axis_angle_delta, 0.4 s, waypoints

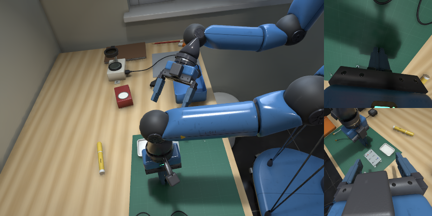R 622 46 138, 38 70 -60, 88 -47 0, 94. L 635 230 12, 0 0 -100, 97 23 0, 5. Camera 556 597 642, 12 -72 -69, -99 -7 -10

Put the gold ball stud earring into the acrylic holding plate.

right position: 0.0 0.0 -0.1; rotation: -0.20 0.85 -0.49 0.9
left position: -0.2 0.0 0.8; rotation: 0.18 -0.98 -0.08 6.7; gripper: 0.0
